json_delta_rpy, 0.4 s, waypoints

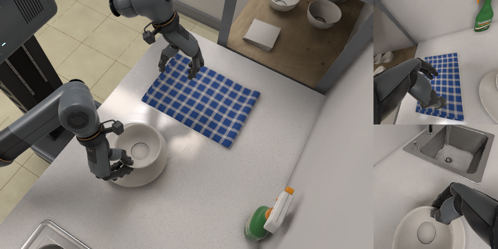R 600 -166 89, 35 45 -82, 16 -89 -43, 0, tips 17 39 123, 24 52 125, 6 53 124, -13 48 121. L 581 110 177, -13 -23 -96, -84 -49 23, 63, tips 17 -7 124, 27 -86 125, 6 -88 125, -16 -88 121. Camera 836 -314 848, -20 39 -90, 86 51 4

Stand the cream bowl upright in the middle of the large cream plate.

{"right": {"position": {"x": -20.7, "y": -6.0, "z": -36.3}, "rotation": {"roll": 0.0, "pitch": 0.5, "yaw": 0.5}, "thumb": {"thumb_x": 4.9, "thumb_y": 29.4, "thumb_z": -14.7}, "index": {"index_x": -2.0, "index_y": -19.1, "index_z": -10.0}, "middle": {"middle_x": 0.0, "middle_y": -7.7, "middle_z": -4.0}, "ring": {"ring_x": 0.0, "ring_y": -4.6, "ring_z": -2.1}}, "left": {"position": {"x": -0.6, "y": -20.8, "z": -13.2}, "rotation": {"roll": -3.4, "pitch": 4.1, "yaw": 10.7}, "grip": 0.68, "thumb": {"thumb_x": 0.1, "thumb_y": 2.3, "thumb_z": 0.4}, "index": {"index_x": -0.1, "index_y": -1.3, "index_z": 0.1}, "middle": {"middle_x": 0.0, "middle_y": 0.8, "middle_z": 0.0}, "ring": {"ring_x": -0.1, "ring_y": 0.2, "ring_z": 0.0}}}
